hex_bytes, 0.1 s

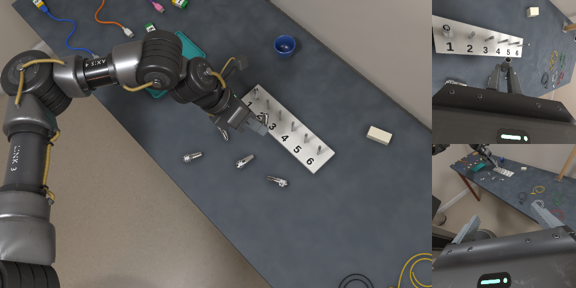R 40 715 -290, 0 50 86, 100 -5 3, 110. L -17 937 382, 58 80 -15, 46 -48 -75, 15. Camera 1038, -11 93 34, 99 12 0

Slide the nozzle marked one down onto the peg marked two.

8008008008008008000008417B580D8668CE831EAD
